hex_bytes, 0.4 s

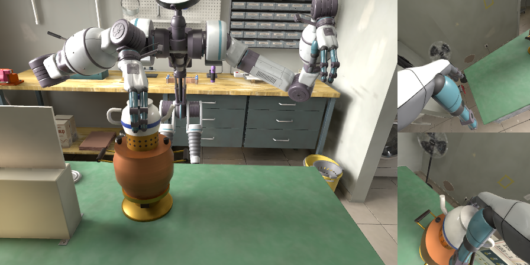R -172 319 767, 0 100 0, 20 0 -98, 119, tips 21 -23 147, 30 139 148, 6 140 149. L 458 226 1011, 0 100 0, -1 0 100, 119, tips 21 13 152, 30 -129 154, 6 -130 154. Base. Camera 1482, 1 43 90, 100 -2 0

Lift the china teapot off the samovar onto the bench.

8008008008008008000008018418217FF7B68238007A582F80080080080080080008E8027F17FB80080D8008008127FF800800800
